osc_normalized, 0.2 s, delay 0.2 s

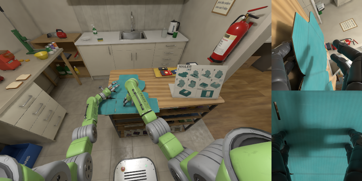R 561 -24 880, 10 0 -100, 1 100 0, 126, tips 18 -74 146, 18 74 146, -18 74 146, -18 -74 147. L 739 117 925, 72 -70 -7, -25 -35 90, 69, tips 18 42 147, 18 -43 147, -18 -40 146, -18 41 147. Base. Head -6 48. Camera 111 -7 1550, 66 -7 -75, -10 -99 0

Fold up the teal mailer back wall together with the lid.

[-0.002, -0.001, -0.005, 0.006, 0.008, 0.001, -1.00, 0.000, -0.008, -0.001, 0.000, 0.000, 0.000, 0.000, 0.000, 0.000, 0.000, 0.000, 0.000, -0.038, 0.000, 0.022, 0.064, -0.023, -0.184, 0.11, 0.000, 0.000, 0.000, 0.000, 0.008, 0.001, 0.000, 0.000, 0.000, 0.000, 0.000, 0.000, 0.000, 0.000, 0.000, 0.000, 0.000]
